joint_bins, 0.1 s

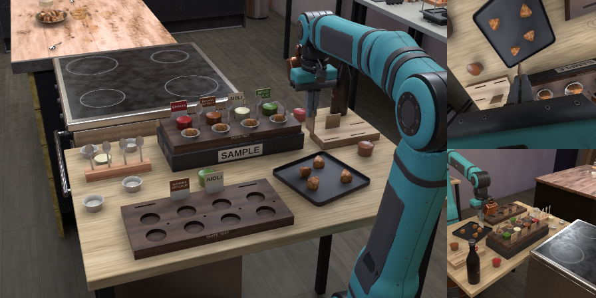R joints 13 -16 115 -1 82 -4, 476 -98 962, -2 -1 -100, 16 99 -1, 3. Camera -599 651 1587, 79 -36 -50, -42 -91 0

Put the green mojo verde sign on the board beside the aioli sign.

124 127 129 128 128 147 11
